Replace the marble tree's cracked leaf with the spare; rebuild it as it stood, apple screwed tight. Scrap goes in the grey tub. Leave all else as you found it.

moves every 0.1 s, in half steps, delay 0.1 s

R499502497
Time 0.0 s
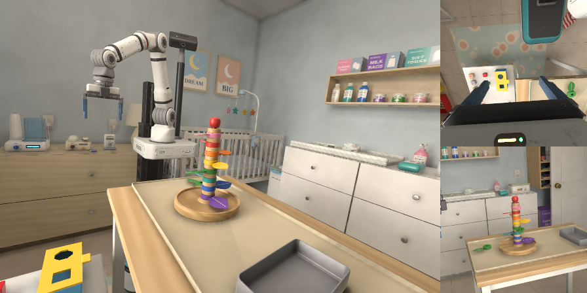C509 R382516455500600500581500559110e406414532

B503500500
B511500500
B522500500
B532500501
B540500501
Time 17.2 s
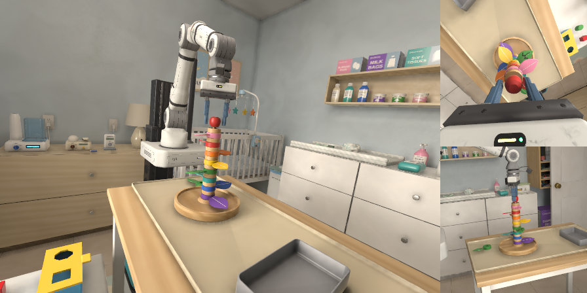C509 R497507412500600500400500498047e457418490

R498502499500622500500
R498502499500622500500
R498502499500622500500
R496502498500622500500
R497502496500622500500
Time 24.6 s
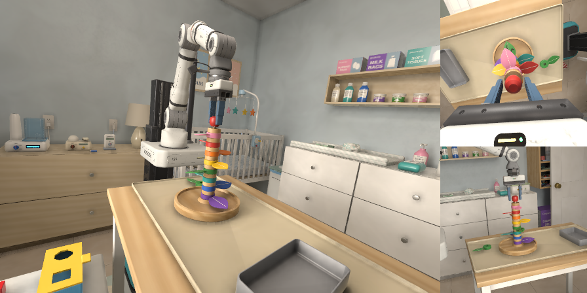C509 R497507412500600500467500594046e457418490

R498502499500622500500
R497504496500620500500
R498502499500620500500
R498502499500622500500
R498502499500622500500
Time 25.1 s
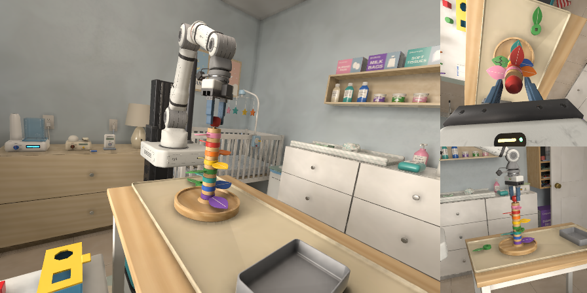C509 R497507412500600500568500574046e457418490

R498504499500622500500
R498502499501622498460
R498502499501620498460
R498502499500618500460
R498502499500582500460
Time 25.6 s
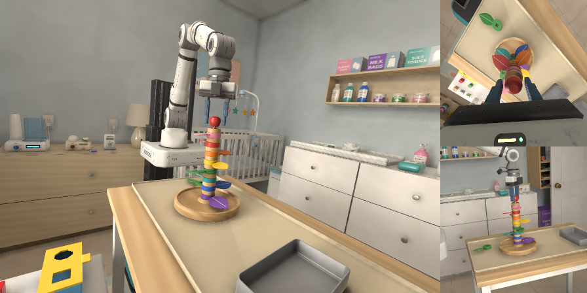C509 R497507412501600500597499474044e457418490

R498502499500534500490
R498500499500470500490
R498500499500416500490
R498500499500386500490
R498500499500378500500
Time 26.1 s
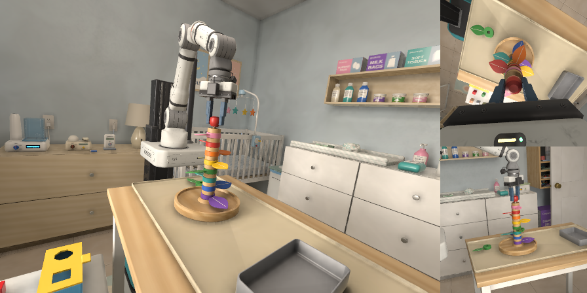C509 R497507412500600500594500466034e457418490

R498500499500378500500
R498500499500378500500
R498500499500378500500
R498500499500378500500
R498500499500378500500
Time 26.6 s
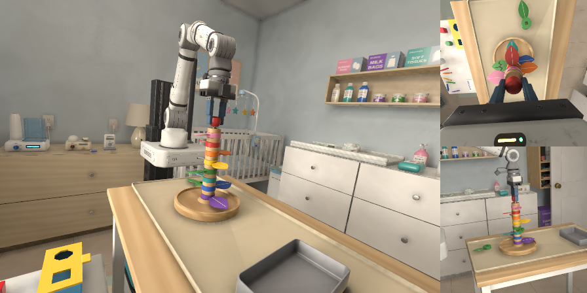C509 R497507412500600500574500567034e457418490

R498500499500378500500
R498500499500380500500
R498500499500380500500
R498500499501378498500
R498500499501378498500
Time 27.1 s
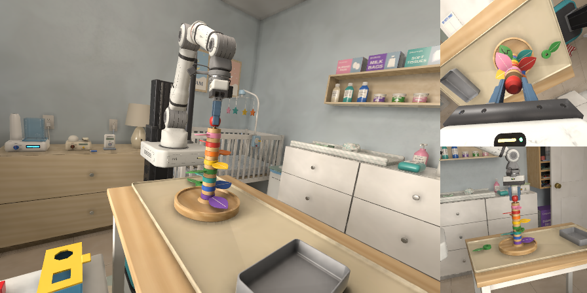C509 R497507412500600500476500597034e457418490

R498500499500378500500
R498502499500378500500
R498500499500378500500
R498498499500382500500
R498498499498418499500
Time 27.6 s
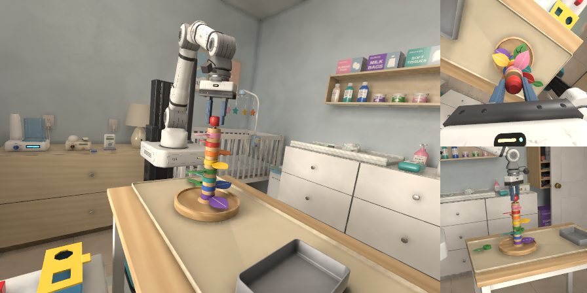C509 R497507412500600500403500524034e457418490

R498500499501464498500
hold
R498502499500500500500
hold
hold
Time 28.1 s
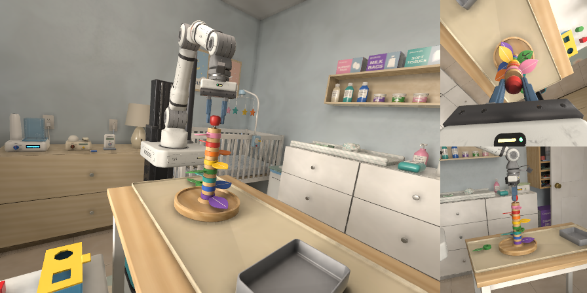C509 R497506412500600500401500487034e457418490

R501480498
R508462497500502500500
R539462496500512500500
R571484494500528500500
R599526491502550501500
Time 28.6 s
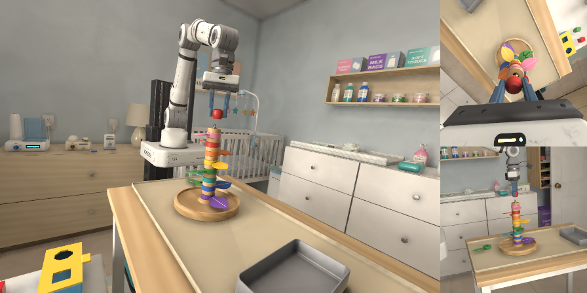C509 R500500412500600500400500491034e458418491

R607564493501568498500
R601594497501576498500
R590610500498576499500
R579620502498574499500
R568626501501566498500
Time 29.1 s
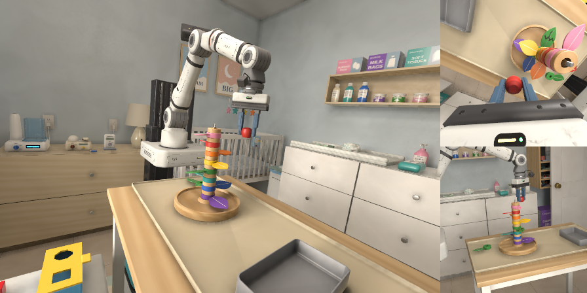C509 R525517411500600500411500546034e473427480

R553630500501544498500
R542636500498520499500
R530640503
R522638501
R512628499501500498500
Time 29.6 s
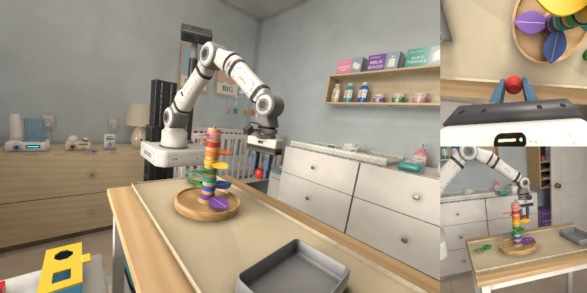C509 R539550412500600500431500572034e488442470

R507612499
R502582501
R497550501
R496522500
R498508499500500500528
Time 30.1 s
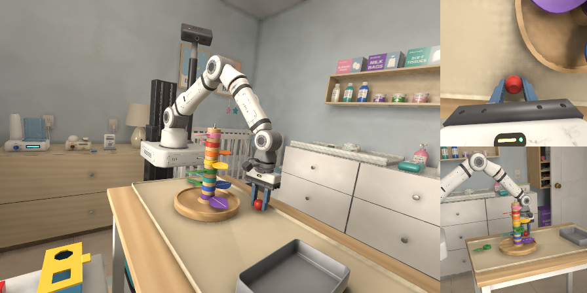C509 R542575412500600500431500572034e495455463

hold
hold
hold
hold
hold
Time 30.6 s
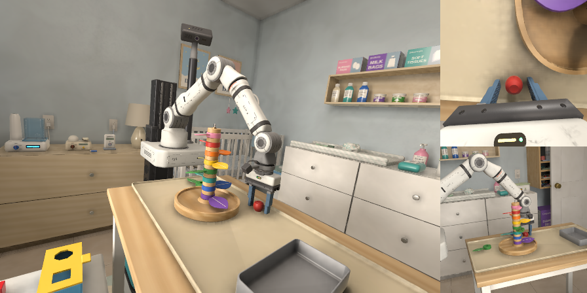C509 R542576412500600500431500572062e495455462

hold
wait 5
R494474499
R488444497
R476406500496500505500
R466384506491502509500
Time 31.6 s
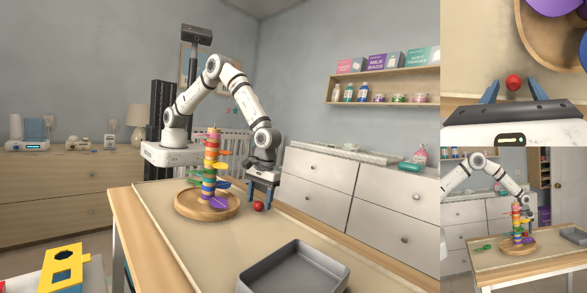C509 R541571412500600500431500572062e493452464

R459368512484506521500
R453366511475508530500
R450366512472508536500
R448366513470510535500
R440366514470510537500
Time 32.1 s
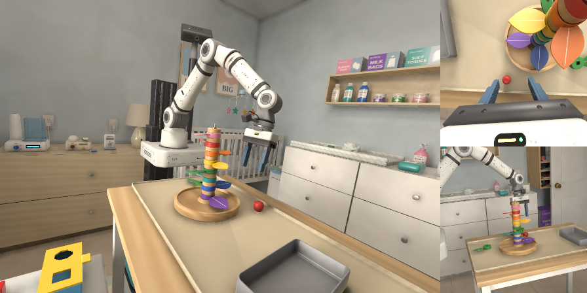C509 R530538414481597484434499576062e485433479

R431372514472510536500
R413394508477508529500
R394422499484506519500
R400456491493502510500
R423482486497500505500
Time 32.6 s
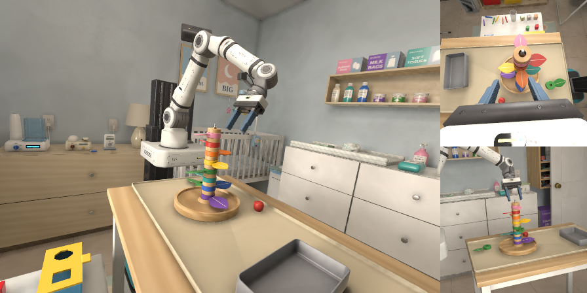C509 R511509417456583467440501580062e474421493

R459500489
R485502495
hold
hold
R487524490
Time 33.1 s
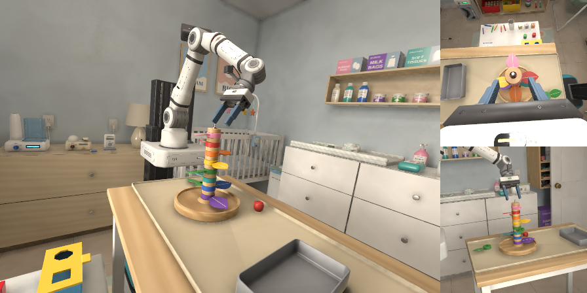C509 R500506415454582466440500580062e468419495

R475544482
R471552477
R475542482
R485524491
hold
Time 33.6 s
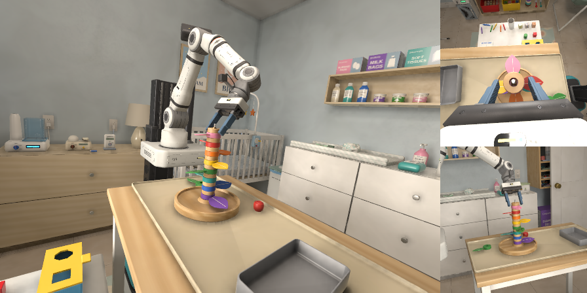C509 R496515412454582466440500580062e469420492

R498502499
R498502499500502500460
R498502499500502500460
R498500499500500500460
R498500499501500498460
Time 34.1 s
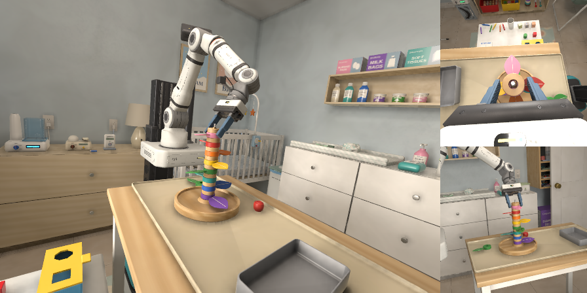C509 R495516411454582466441500581053e469421491

R498502499501500498460
R498502499500500500490
R498502499500500500490
R498502499500500500490
hold
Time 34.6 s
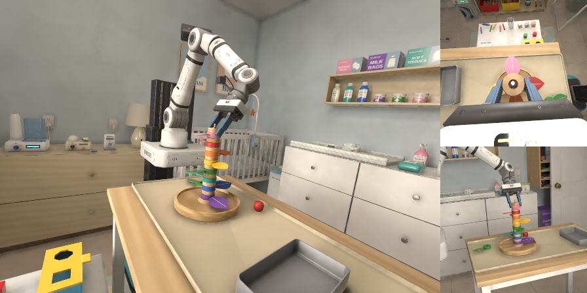C509 R495516411454582466441500581045e469421491

hold
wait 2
R498478499
R498452499
R499426497
R501418494
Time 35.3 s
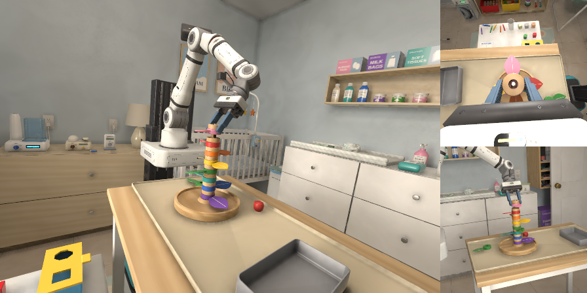C509 R495511411454582466441500581045e468420493

R516430485
R532460475
R551510462
R562556452
R568586448
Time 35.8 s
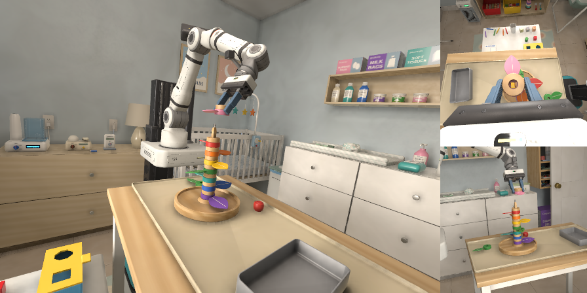C509 R502498407454582466441500581045e469421492

R568598450
R563606455
R558610456
R554614459
R551616462
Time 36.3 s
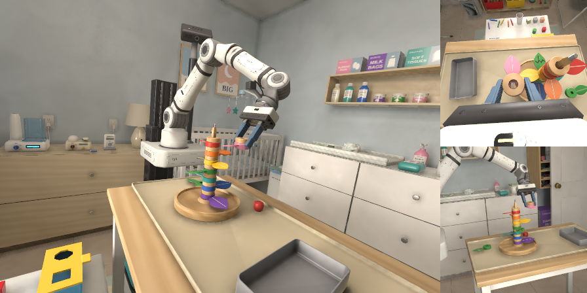C509 R519523395454582467441500581045e487437475

R544620468
R538622471
R532624475
R527624480
R521612483
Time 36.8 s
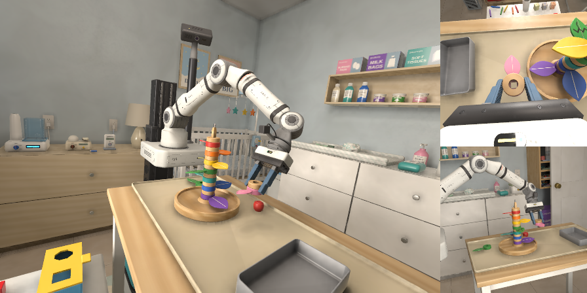C509 R530553386454582466441500581045e500460463

R517594488
R507568494
R501544498
R498520499
R498508499500500500517
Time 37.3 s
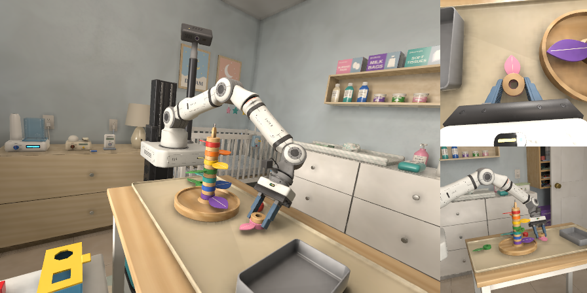C509 R534575384454582466441500581045e506476458

hold
hold
hold
hold
hold
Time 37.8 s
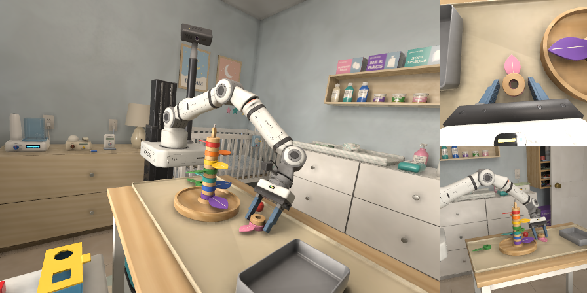C509 R534576384454582466441500581062e506476458

hold
hold
R491478500
R482452500
R471420506500508496500
R461404517498520490500
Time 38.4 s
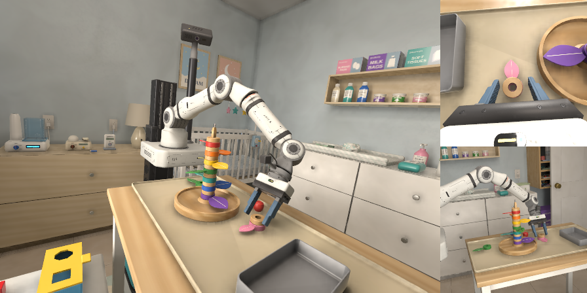C509 R532569384454582466441500581062e504472459

R458400524494542484500
R461408532495560478500
R464418534496570476500
R462422533496572476500
R462426533498574477500
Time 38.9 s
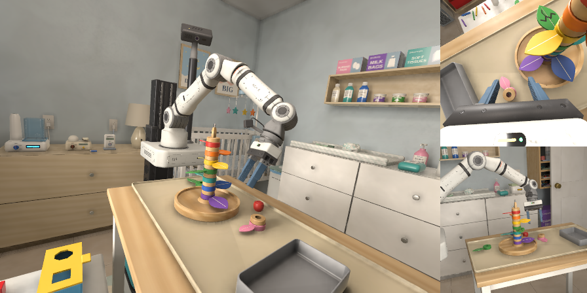C509 R522545392457589483483511598062e494453463

R461428532499574479500
R459428531500574480500
R457428531504576482500
R452428531506576483500
R451430530508572484500
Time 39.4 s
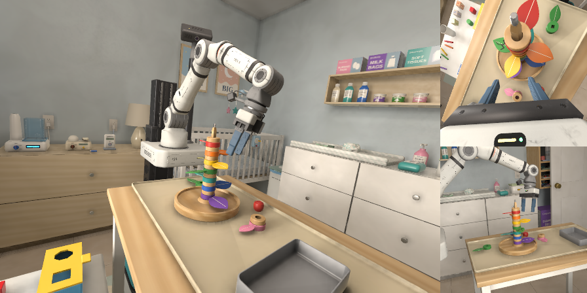C509 R512526400471595507550508586062e480440467

R444430535508560488500
R440436538506546492500
R450468536504526495500
R467500529
R482514514
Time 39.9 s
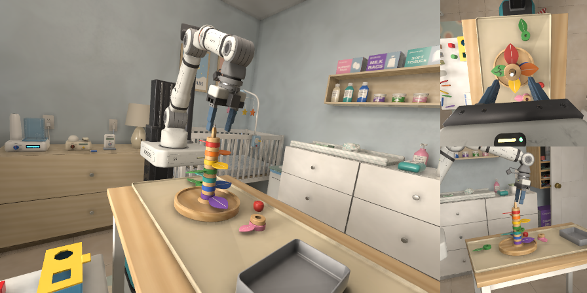C509 R499512410486597521581499559062e466428474

hold
hold
hold
R496526503
R493550510
R492558512
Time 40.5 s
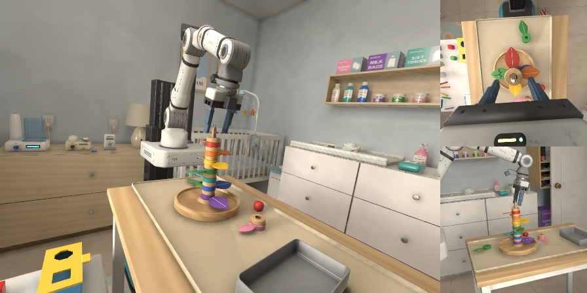C509 R498515411485597521581499559062e465427475

R491546509
R494526504
hold
R498502499
R498502499500500500460
R498502499500500500460
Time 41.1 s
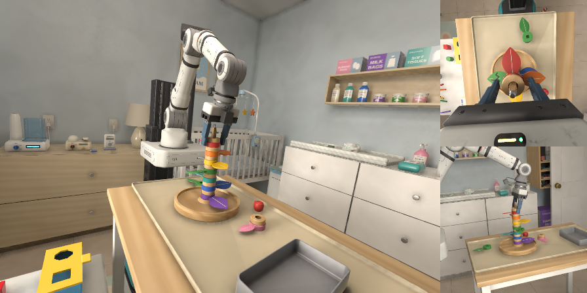C509 R496524413485597521581499559062e466428474

R498502499500500500460
R498502499500500500460
R498502499500500500460
R498502499500500500490
R498502499500500500490
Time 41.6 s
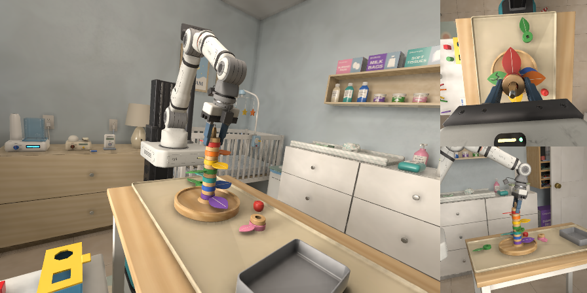C509 R496524413485597521581500559045e466428474

R498502499500500500490
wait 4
R498478499
R498452499
R498426499
R498414499
R496406498
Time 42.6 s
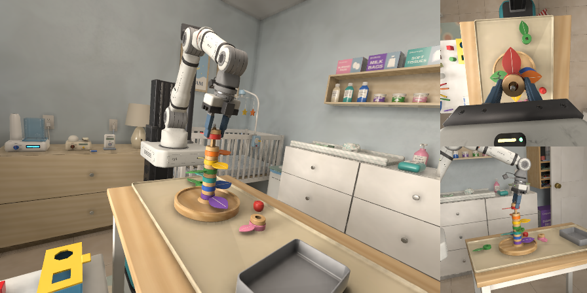C509 R496515413485597521581500559045e465426477

R491408500
R475432506
R459466512
R441520517
R431564521
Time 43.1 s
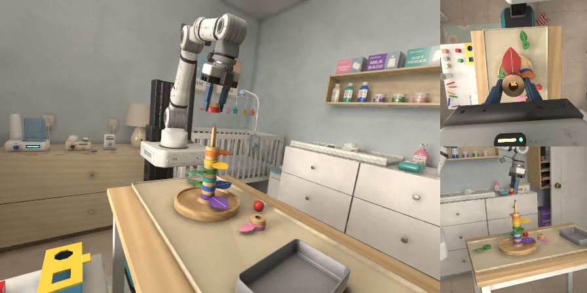C509 R492496414485597521581500559045e460422483

R427596523
R427606523
R429612524
R431612525
R433612526
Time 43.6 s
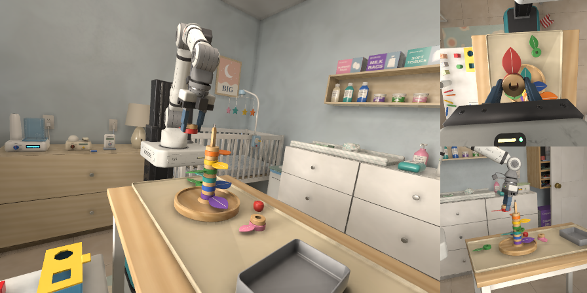C509 R474519420485597521581499559045e454420485

R433614526
R434614527
R439616527
R442616524
R448618522
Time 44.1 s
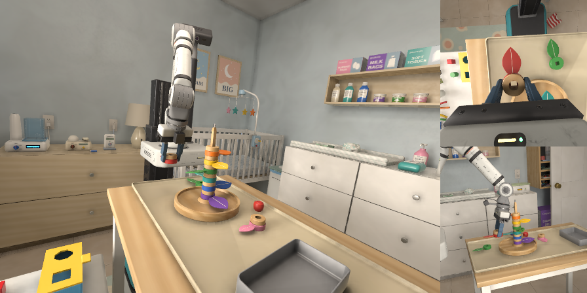C509 R458548427485597521581499559045e451424476

R461610517
R477596511
R489570504
R496544500
R498522499
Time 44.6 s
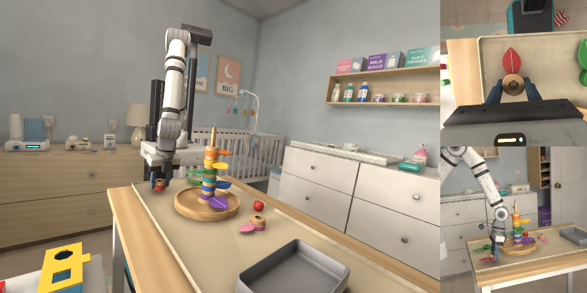C509 R449574431485597521581500559045e450435460

R498508499500498500517
hold
R498502499500500500500
hold
hold
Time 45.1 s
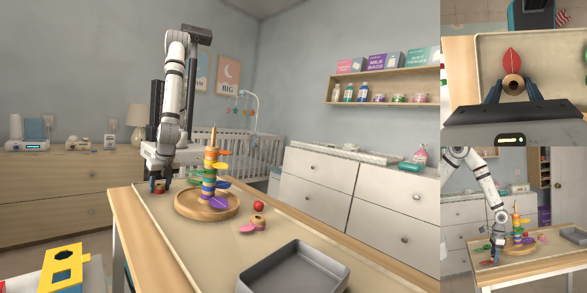C509 R449576431485597521580500560054e451437458

hold
hold
hold
R508476488
R516448476500502500500
R522414462503516499500
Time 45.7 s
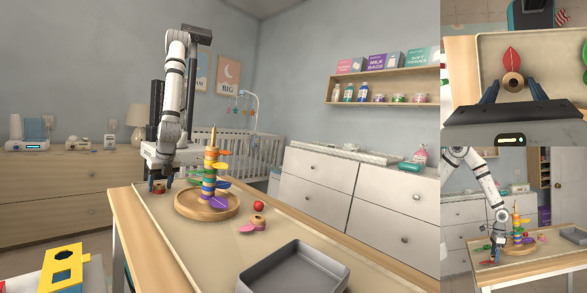C509 R450573430485597521580500559062e451436459

R524396454510534498500
R526396455514556498500
R530410463519574498500
R539418470521582497500
R547422471522584495500
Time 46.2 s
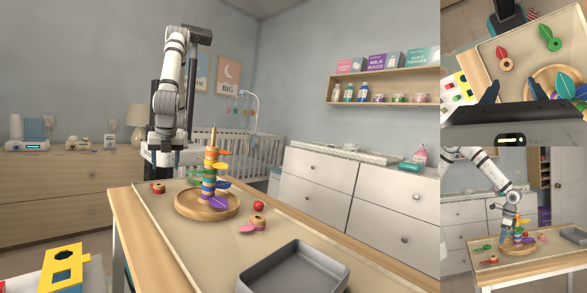C509 R458548420498594535598495519062e449430466

R555424473521586497500
R561426473521586497500
R566428473521584497500
R568430472522582495500
R580434471520574496500
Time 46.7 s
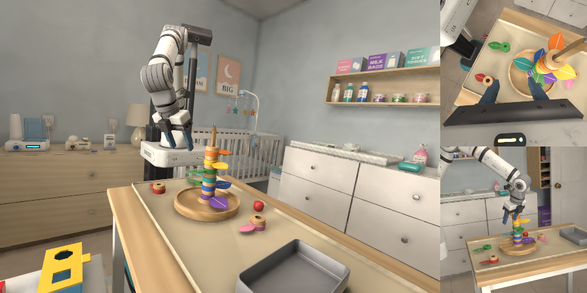C509 R473528413531586541584495446062e446429467

R590444474515562496500
R583478484508536497500
R562512494503514499500
R531522499
R509512500
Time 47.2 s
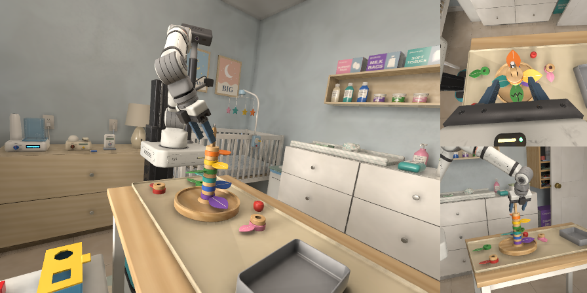C509 R493521409546582534559500420062e450428469

hold
hold
hold
hold
R510522507
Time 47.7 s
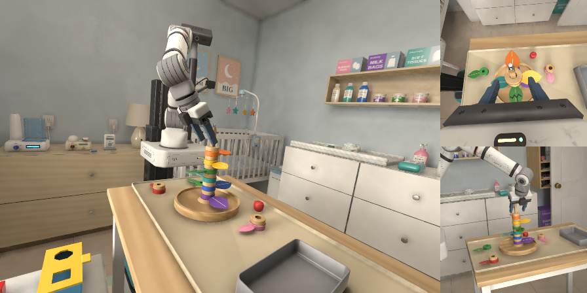C509 R493521409546582534559500420062e450429468

R521542516
R525548518
R519538516
R509524509
hold
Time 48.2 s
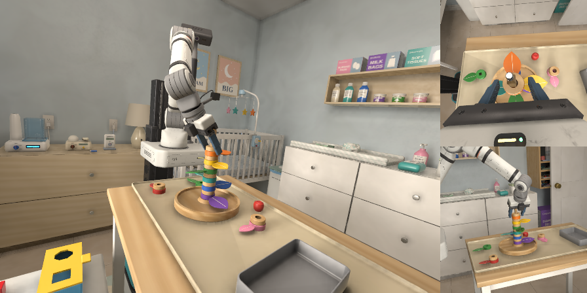C509 R498530413546582534559500420062e453430467

hold
R498502499501500498460
R498502499501500498460
R498502499500500500460
hold
hold
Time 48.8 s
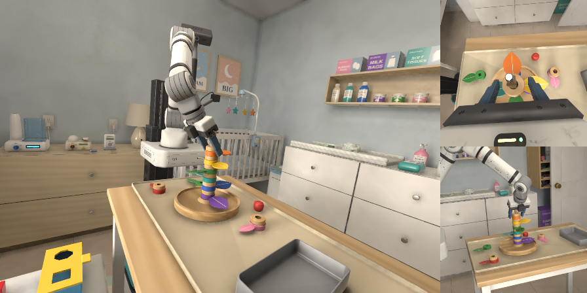C509 R498531413546582534559500420062e453430467

hold
hold
R498502499500500500460
R498502499500500500460
R498502499500500500490
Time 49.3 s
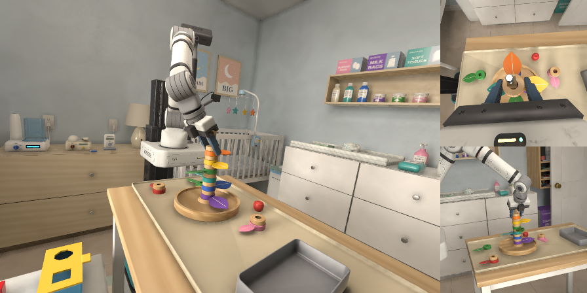C509 R498530413546582534559500420045e453430467

R498502499500500500490
R498502499500500500490
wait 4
R499478497
R499450497
R496426498
R496416498
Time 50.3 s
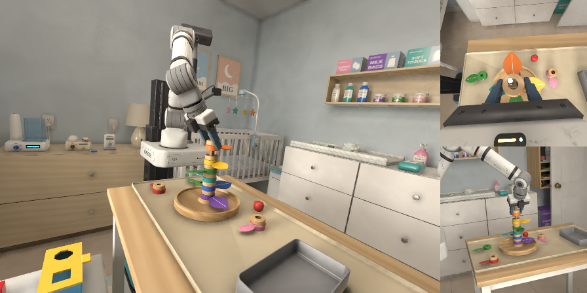C509 R498524413546582534559500420045e453428469

R496410498
R499408497
R499400493
R498394486
R495404460
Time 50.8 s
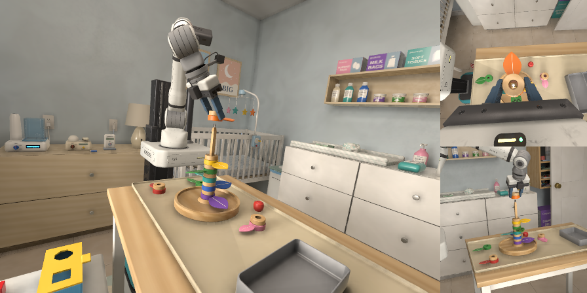C509 R498499413546582534559500420045e451423477

R492426432
R489474402
R488518384
R487556381
R488578388501500498500
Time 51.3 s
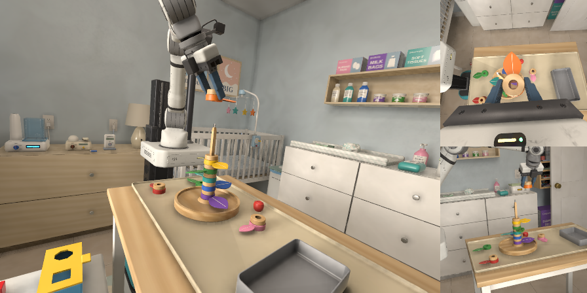C509 R496489392546582534560500420045e451432464

R490596403
R492610414
R495620431
R496628447
R496630461
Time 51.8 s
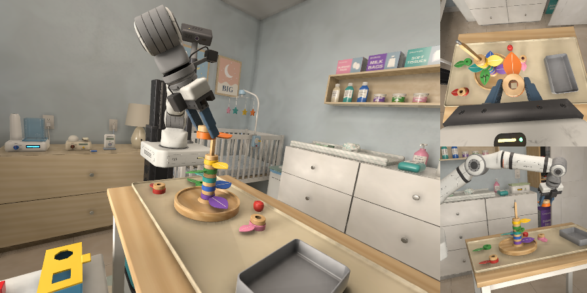C509 R494515370546582535560500420045e452457441

R497632468
R498634475
R499634479
R497634483
R497632488
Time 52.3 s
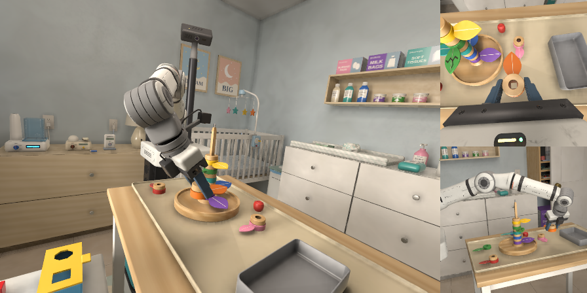C509 R494548363546582535560500420045e453477432

R497620492
R500600496
R499570497
R499544497
R498522499
